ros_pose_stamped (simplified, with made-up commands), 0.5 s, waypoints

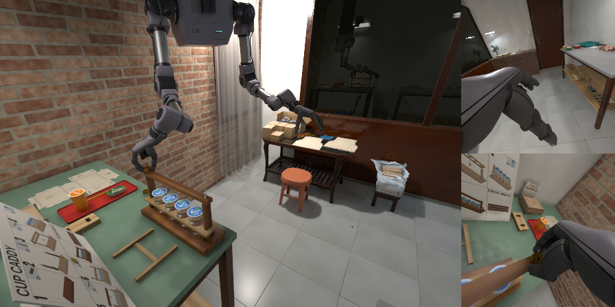R 392 -414 1007, -3 -1 -100, -42 -91 2, 27, tips 16 26 124, 22 67 125, 5 68 126, -12 43 56, -28 40 51. L 458 353 1050, 44 -22 -87, -75 -62 -23, 96, tips 15 12 123, 26 -105 124, 5 -106 125, -16 -106 122, -40 -102 103. Base. Camera 1192 -435 1380, -82 40 -40, 45 89 -3
right_pose: {position: {x: 0.3924, y: -0.4141, z: 1.0073}, orientation: {x: 0.977, y: -0.214, z: -0.012, w: 0.008}}
right_gripper: {position: 0.0268}
right_thumb: {thumb_x: 0.0157, thumb_y: 0.0258, thumb_z: 0.1240}
right_index: {index_x: 0.0222, index_y: 0.0668, index_z: 0.1252}
right_middle: {middle_x: 0.0050, middle_y: 0.0685, middle_z: 0.1257}
right_ring: {ring_x: -0.0118, ring_y: 0.0433, ring_z: 0.0560}
right_little: {little_x: -0.0277, little_y: 0.0400, little_z: 0.0507}
left_pose: {position: {x: 0.4576, y: 0.3534, z: 1.0498}, orientation: {x: -0.863, y: 0.436, z: -0.256, w: 0.004}}
left_gripper: {position: 0.0960}
left_thumb: {thumb_x: 0.0150, thumb_y: 0.0120, thumb_z: 0.1231}
left_index: {index_x: 0.0259, index_y: -0.1054, index_z: 0.1244}
left_middle: {middle_x: 0.0050, middle_y: -0.1062, middle_z: 0.1253}
left_ring: {ring_x: -0.0161, ring_y: -0.1064, ring_z: 0.1217}
left_little: {little_x: -0.0397, little_y: -0.1020, little_z: 0.1032}
base: {forward: 0.0000, left: 0.0000, turn_left: 0.000}

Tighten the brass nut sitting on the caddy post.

right_pose: {position: {x: 0.3914, y: -0.4114, z: 1.0072}, orientation: {x: 0.949, y: 0.315, z: -0.010, w: 0.004}}
right_gripper: {position: 0.0309}
right_thumb: {thumb_x: 0.0147, thumb_y: 0.0241, thumb_z: 0.1239}
right_index: {index_x: 0.0225, index_y: 0.0702, index_z: 0.1252}
right_middle: {middle_x: 0.0050, middle_y: 0.0713, middle_z: 0.1259}
right_ring: {ring_x: -0.0118, ring_y: 0.0401, ring_z: 0.0622}
right_little: {little_x: -0.0267, little_y: 0.0380, little_z: 0.0559}
left_pose: {position: {x: 0.4575, y: 0.3532, z: 1.0498}, orientation: {x: -0.863, y: 0.436, z: -0.256, w: 0.004}}
